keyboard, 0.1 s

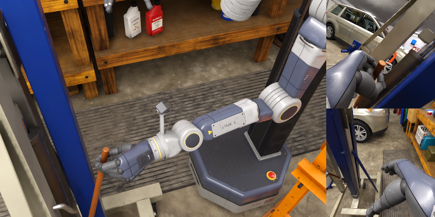R -98 507 779, 6 76 -64, -100 5 -4, 96, tips 15 -12 123, 21 106 124, 4 106 125, -13 107 122, -28 104 102. L -165 678 379, -94 31 15, 26 36 90, 0, tips 19 -45 107, 19 -54 109, 6 -45 62, -10 -43 56, -22 -42 51. Camera 1658, 0 78 62, 100 0 0

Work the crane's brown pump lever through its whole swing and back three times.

L> d12 f5 w4 j3
